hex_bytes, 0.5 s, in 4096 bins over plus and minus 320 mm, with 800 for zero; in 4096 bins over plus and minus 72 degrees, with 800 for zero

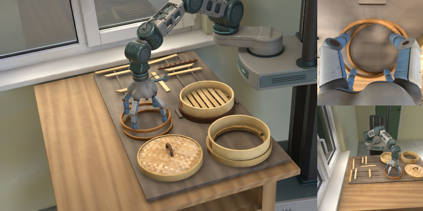R -133 993 1488, 0 100 0, -45 0 -89, 142, tips 0 -81 158, 80 0 158, 0 80 159, -81 0 158. Base. Camera 1045, -4 54 84, 100 8 0

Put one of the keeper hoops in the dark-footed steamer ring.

9A666D6648008008000008007F37F580D8007FE8008167F27ED8007F8800800800
